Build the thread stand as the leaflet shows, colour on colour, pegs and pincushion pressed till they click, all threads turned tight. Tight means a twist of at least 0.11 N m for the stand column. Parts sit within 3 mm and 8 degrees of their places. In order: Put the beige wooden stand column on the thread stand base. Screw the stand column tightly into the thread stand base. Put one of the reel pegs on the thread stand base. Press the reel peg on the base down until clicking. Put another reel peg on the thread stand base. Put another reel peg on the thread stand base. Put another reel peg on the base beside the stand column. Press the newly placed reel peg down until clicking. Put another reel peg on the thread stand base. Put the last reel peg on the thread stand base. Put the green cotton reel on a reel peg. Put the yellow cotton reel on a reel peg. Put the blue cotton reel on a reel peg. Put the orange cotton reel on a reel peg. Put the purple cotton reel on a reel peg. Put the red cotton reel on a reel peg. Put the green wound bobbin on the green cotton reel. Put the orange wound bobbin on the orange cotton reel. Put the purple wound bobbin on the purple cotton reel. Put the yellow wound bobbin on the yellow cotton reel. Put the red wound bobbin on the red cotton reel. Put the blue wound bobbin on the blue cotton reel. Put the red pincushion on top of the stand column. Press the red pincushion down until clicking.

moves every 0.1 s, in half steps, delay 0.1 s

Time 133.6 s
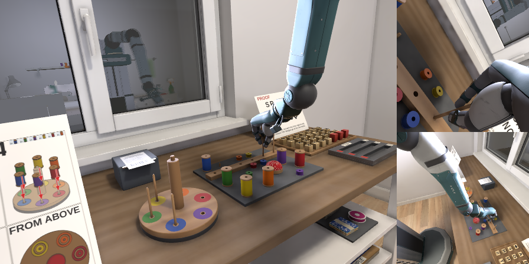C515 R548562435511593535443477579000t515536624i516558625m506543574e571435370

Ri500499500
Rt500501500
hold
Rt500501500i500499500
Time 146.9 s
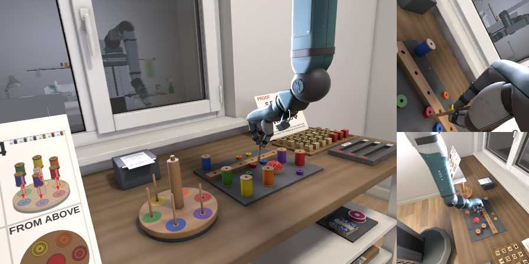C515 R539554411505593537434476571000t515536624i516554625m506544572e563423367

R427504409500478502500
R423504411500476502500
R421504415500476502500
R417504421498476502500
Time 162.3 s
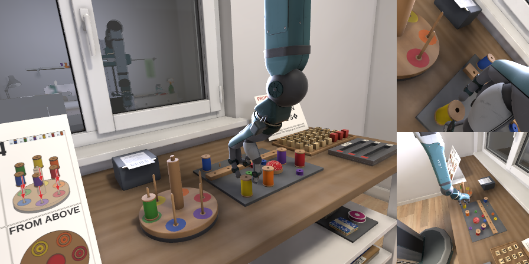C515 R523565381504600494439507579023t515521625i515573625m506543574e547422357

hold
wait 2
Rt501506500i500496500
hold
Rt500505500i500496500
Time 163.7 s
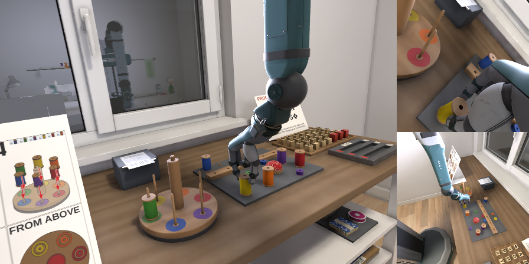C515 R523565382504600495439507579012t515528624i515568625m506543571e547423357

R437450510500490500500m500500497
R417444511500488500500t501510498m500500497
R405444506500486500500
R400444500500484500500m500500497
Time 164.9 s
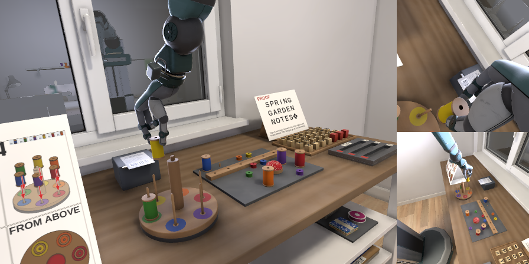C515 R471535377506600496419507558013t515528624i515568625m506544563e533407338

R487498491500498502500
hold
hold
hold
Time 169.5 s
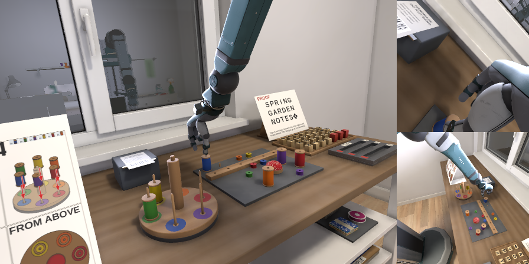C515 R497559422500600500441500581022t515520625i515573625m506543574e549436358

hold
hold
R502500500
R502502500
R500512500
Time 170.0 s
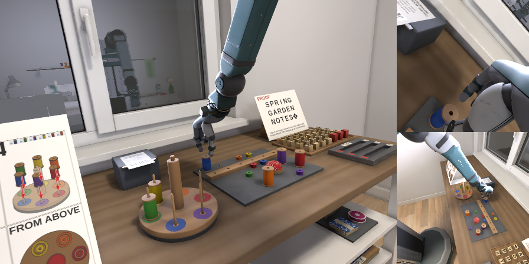C515 R500560422500600500442500581022t515520625i515573625m506543574e550436359

R500524500
R500528500
R500526500
R500514500
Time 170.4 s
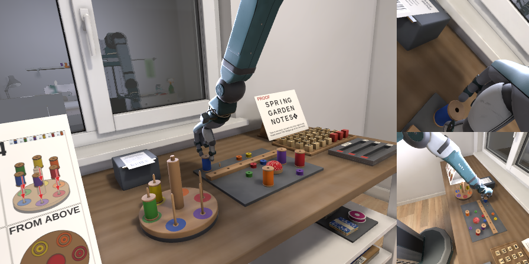C515 R500565423500600500442500581022t515520625i515573625m506543574e550440359

hold
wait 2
Rt500507500i500495500
hold
Ri500494500
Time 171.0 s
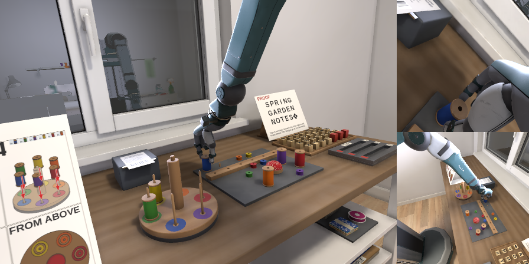C515 R500566422500600500442500581021t515522625i515572625m506543574e550442358

Rt500506500i500494500
Rt500504499i501497499
Rt500508498i501493498m500500498
Rt501511497i502490497m500500497
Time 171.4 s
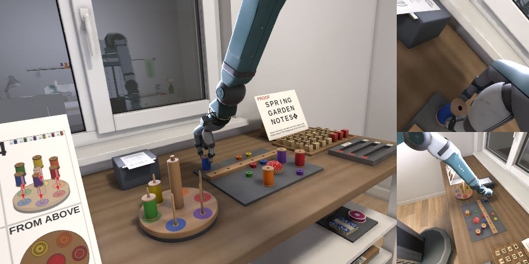C515 R500566422500600500442500581014t515527625i515568626m506543574e550442359

Rt501511497m500500497
R500492498t501511497i501489497m500500497
R500474492m500500497
R502458474500498500500m500500497
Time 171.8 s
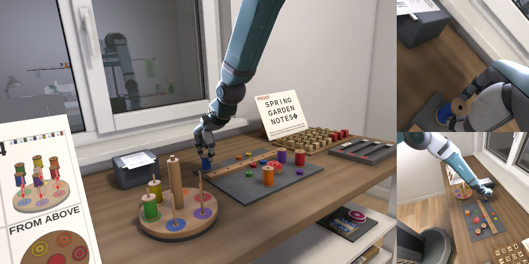C515 R500565422500600500442500581013t515528624i515567625m507543570e550442359

R503448444500496500500m500500497
R503448420500492500500
R502450408500490500500m500500497
R498454402498488498500
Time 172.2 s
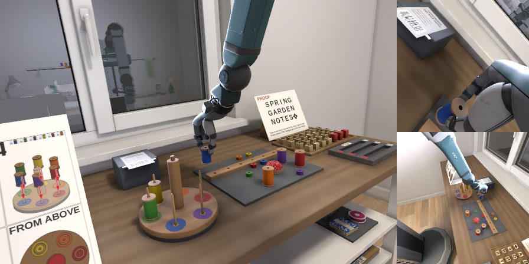C515 R501554410499600501438499579013t515528624i515567625m507543567e547426357

R494458399498486498500
R490460399498486500500m500501498
R484460397498484500500
R480462399498482500500
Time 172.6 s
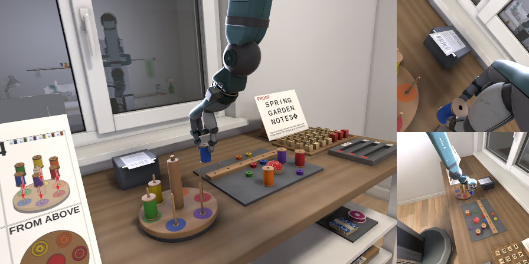C515 R500545389500600501431499573013t515528624i515567625m507544564e543411351

R474464398498482500500
R468466400498480500500
R460470399498478500500
R452476405498478500500
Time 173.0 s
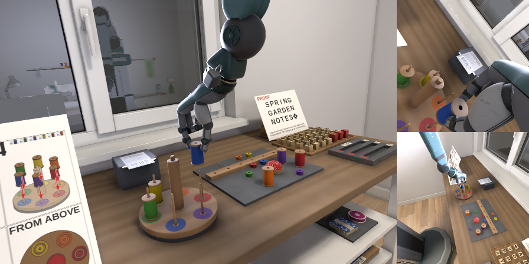C515 R494538369500600501422500562013t515528624i515567625m507544563e538401341

R445482416498478500500
R448492435500482500500
R456504459500488500500
R473508478498494500500
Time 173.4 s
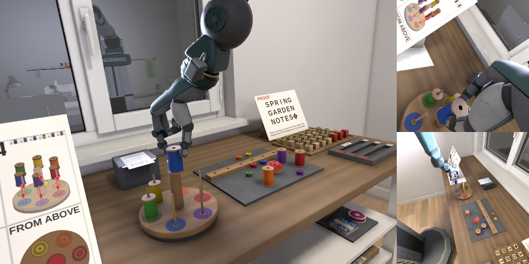C515 R484535354500600501414500551013t515528624i515567625m507544563e532397330

R487504491
R496500496
hold
hold
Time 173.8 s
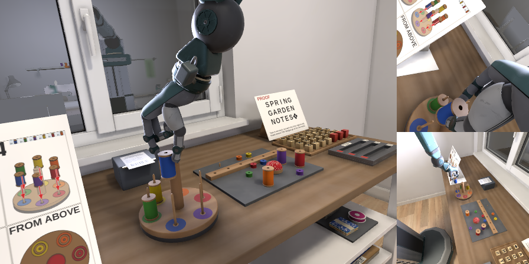C515 R482536352500600500413500549013t515528624i515567625m507544563e530399329

R502518500
R502534498
R502542498
R502540500
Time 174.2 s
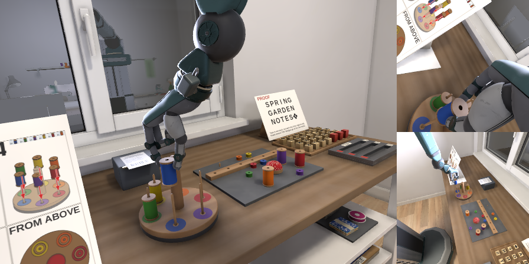C515 R482540351500600500413500549013t515528624i515567625m507544563e529402329

R502532500
R502526500
R500528500
R500536500
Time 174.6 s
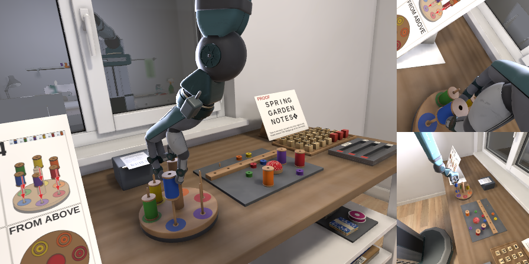C515 R482547351500600500413500549013t515528624i515567625m507544563e527408330

R500554500
R500564502
R500556502
R502540500
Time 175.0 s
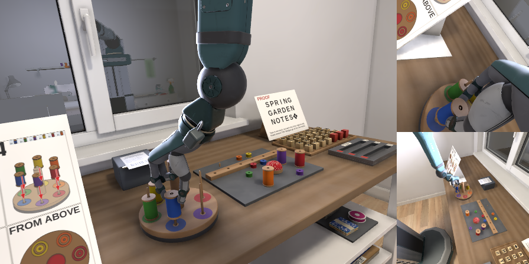C515 R482559352500600500413500549013t515528624i515567625m507544563e526418331

R502520500
hold
hold
R500500500
Rt501508498i501492498
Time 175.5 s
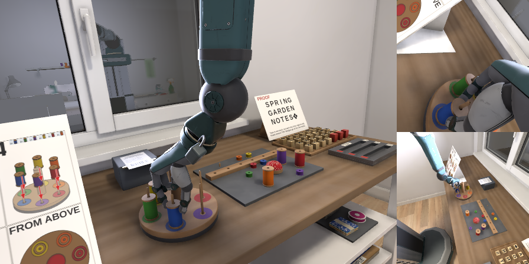C515 R482562352500600500413500549013t515528624i515567625m507544563e525424332

Rt500503500i500497500
R500498500t500499500i500501500
Rt500497500i500503500
Rt500495500i500505500
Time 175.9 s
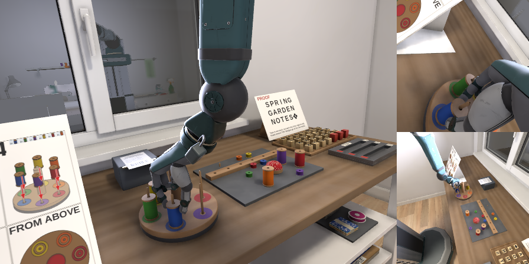C515 R482562352500600500413500549016t515526625i515569625m507544563e525423332

Rt500494500i500505500m500499505
Rt500496500i500502500m500499507
Rm500499507
R500498500m500500506
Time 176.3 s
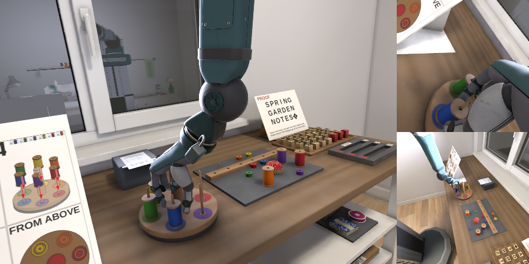C515 R482562352500600500413500549023t515521625i515573625m507543569e525423332

R502482500
R506462500
R522444503500502500500
R540436508500506500500m499500501
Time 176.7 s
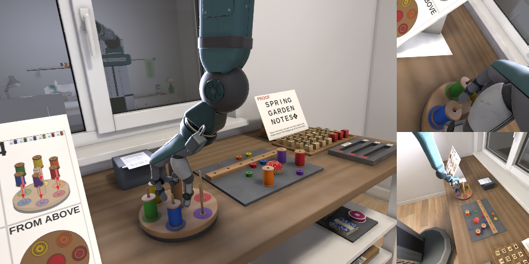C515 R483557352500600500413500550023t515520625i515573625m507543573e526420331

R565454524500512500500
R584478537500518500500
R591498550500522500500
R591508554500522498500
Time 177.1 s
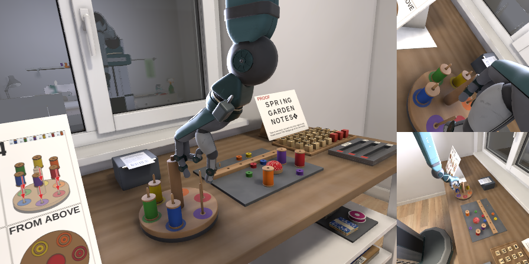C515 R497549357499600500419499558023t515520625i515573625m506543574e531409336

R591514558500524498500
R590516562500526500500
R588518566500526500500
R586520567500526498500
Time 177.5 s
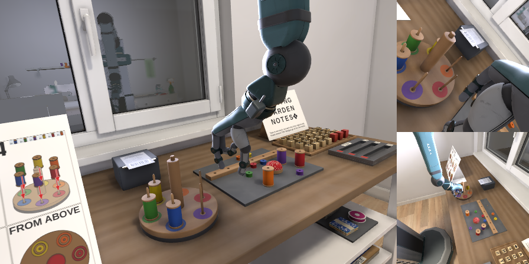C515 R515552369499600500430500572023t515520625i515573625m506543574e539411347

R584520569500526498500
R580520569500524500500
R574520567502524500500
R566520562502520500500
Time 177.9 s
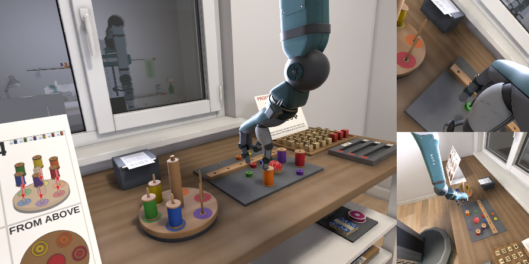C515 R531556383500600500444500583023t515520625i515573625m506543574e551414358

R547520549500514498500
R530518532500508498500
R515512517500504500500
hold
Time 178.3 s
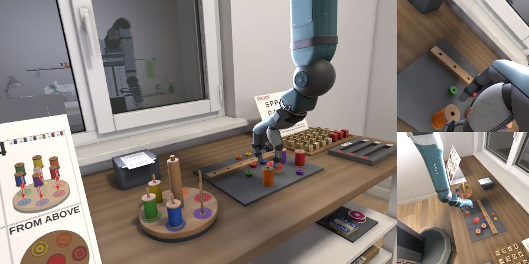C515 R540560391500600500452500588023t515520625i515573625m506543574e558419364

hold
hold
R502512500
R502524500500500500500
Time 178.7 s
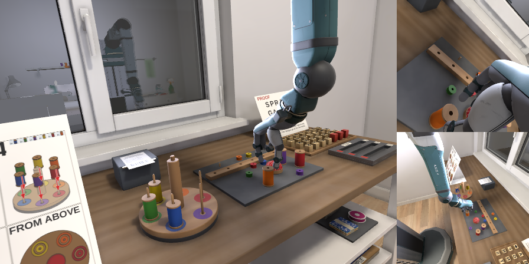C515 R540560392500600500453500588023t515520625i515573625m506543574e559419364

R502530500
R500524500
R500516498
hold
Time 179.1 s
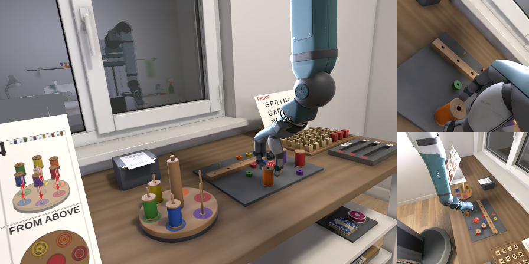C515 R540566392500600500453500588023t515520625i515573625m506543574e559425365

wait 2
Rt500506500i500495500
hold
Rt500506500i500495500
Rt500505500i500495500
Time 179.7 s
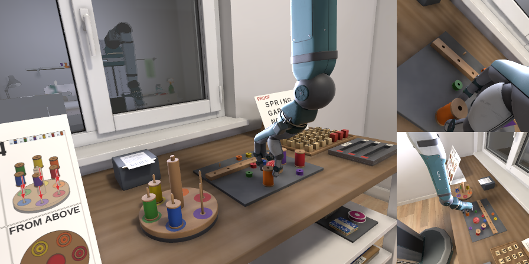C515 R540566392500600500453500588017t515524625i515570625m506543574e559425365

Rt500502500i500494500
Rt501504499i501496499
Rt501508498i501493498m500500498
Rt501512497i501490497m500500497
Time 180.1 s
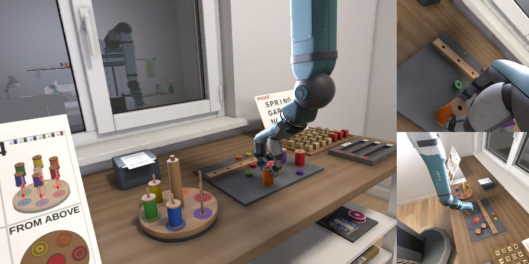C515 R540566392500600500453500588014t515526625i515567626m506543574e559425365

R492492500500498500500t501511497
R478480497500496500500t501512497i502489497m500500497
R456468493500490500500t501511497i502489497m500500497
R430456492500484500500m500500497
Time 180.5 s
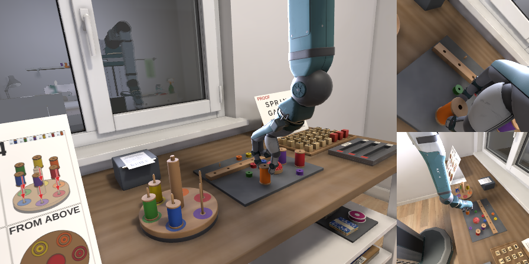C515 R537563391500600500451500587013t515528624i515567625m506543570e558424364

R411450489500482500500m500500497
R403446486500480500500
R399446486500480500500m500500497
R399444486500482500500
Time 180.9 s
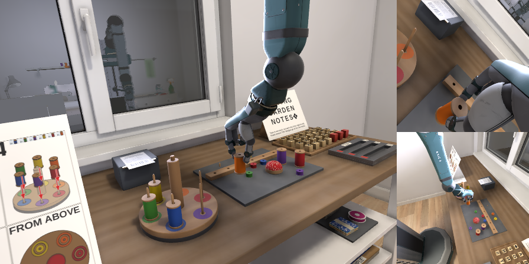C515 R519553389500600500439500579013t515527624i516567625m506543567e550415357

R399444484500482502500m500500497
R399446484500482500500
R399452484500484500500m500501498
R403456484500486500500
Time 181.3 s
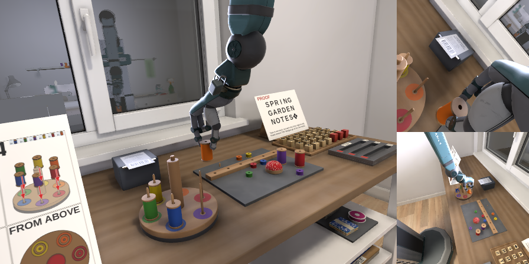C515 R498542386500600500429500571013t515527624i515567625m506543564e542407349

R417466487500488500500
R439480488500490500500
R464492492
R484498495
